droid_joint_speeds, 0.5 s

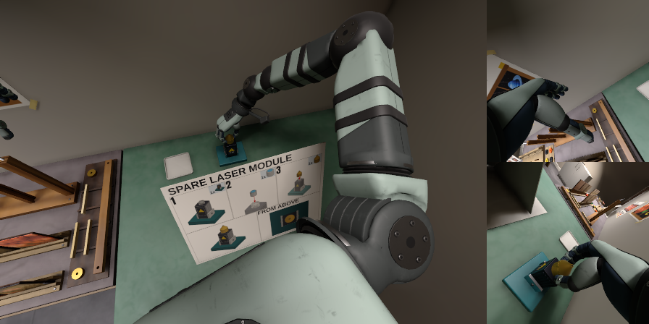R joints 117 32 20 89 -5 -37 -99, 509 -192 113, -1 0 -100, 10 100 0, 22, tips 12 21 104, 20 56 105, 5 55 105, -9 36 47. L joints 168 -14 -21 103 -28 -28 11, 524 212 426, 0 0 -100, -100 0 0, 81, tips 13 10 103, 18 -89 104, 3 -89 105, -11 -90 102. Torso joints 769. Base. Head -29 60. Camera 114 -33 685, 43 -24 -87, -48 -88 0

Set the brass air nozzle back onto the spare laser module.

[0.18, 0.22, 0.15, 0.72, 0.46, 1.50, 1.26, 0.91, 0.000, 0.000, 0.000, 0.000, 0.000, 0.000, 0.000, 0.000, 0.000, 0.000, 0.000, 0.000, -0.01, 0.01, 0.00, -0.01, 0.00, 0.00, 0.00, 0.00, 0.000, 0.000, 0.000, 0.000, 0.000, 0.000, 0.000, 0.000, 0.000, 0.000, 0.000, 0.000, 0.000, 0.000, 0.000, 0.000, 0.00, 0.00]
